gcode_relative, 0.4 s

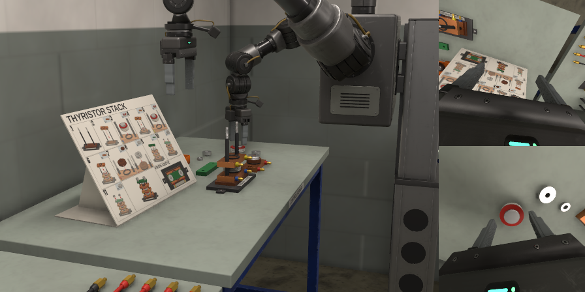R 515 -399 49, 0 0 -100, -76 65 0, 70. L 449 311 328, 0 0 -100, 0 100 0, 110. Base. Camera -77 1574 487, 31 -92 -22, -95 -32 0

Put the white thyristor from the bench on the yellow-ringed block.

T1 G91 G1 X0.2 Y0.3 Z-26.8
